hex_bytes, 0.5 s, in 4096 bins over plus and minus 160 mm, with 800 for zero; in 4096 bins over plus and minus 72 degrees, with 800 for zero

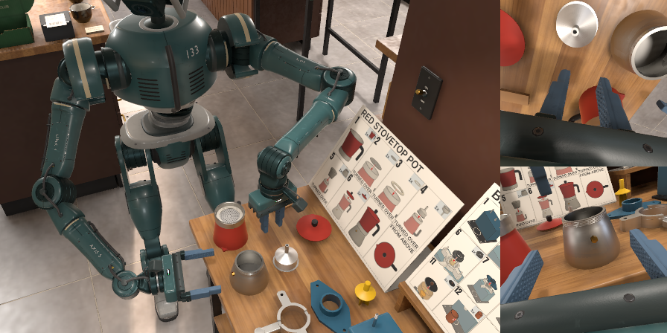R -91 978 708, 98 1 21, 21 1 -98, 102. L 56 915 805, 0 100 0, -86 0 -51, 32. Base. Camera 1035, 0 67 75, 100 0 0

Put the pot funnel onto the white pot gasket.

80080080080080080012A9D86E7979800800800B56800800800
